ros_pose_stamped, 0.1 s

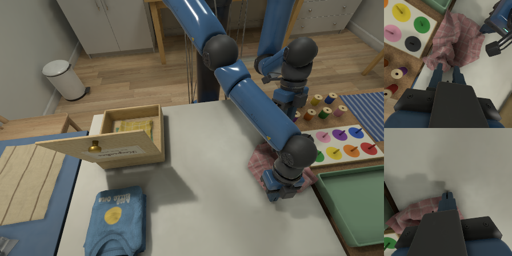R 704 47 17, 18 0 -98, -1 -100 0, 2. L 503 131 120, 37 0 -93, 30 -95 12, 28. Base. Camera 826 -203 609, -58 4 -81, 13 99 -4
right_pose: {position: {x: 0.7037, y: 0.0469, z: 0.0171}, orientation: {x: 0.996, y: -0.003, z: 0.090, w: 0.002}}
right_gripper: {position: 0.0021}
left_pose: {position: {x: 0.5034, y: 0.1307, z: 0.1202}, orientation: {x: 0.969, y: 0.160, z: 0.186, w: 0.033}}
left_gripper: {position: 0.0276}
base: {forward: 0.0000, left: 0.0000, turn_left: 0.000}

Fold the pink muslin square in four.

right_pose: {position: {x: 0.7032, y: 0.0385, z: 0.0252}, orientation: {x: 0.996, y: -0.003, z: 0.091, w: 0.001}}
right_gripper: {position: 0.0049}
left_pose: {position: {x: 0.5170, y: 0.1348, z: 0.1187}, orientation: {x: 0.974, y: 0.137, z: 0.177, w: 0.026}}
base: {forward: 0.0001, left: -0.0001, turn_left: 0.000}
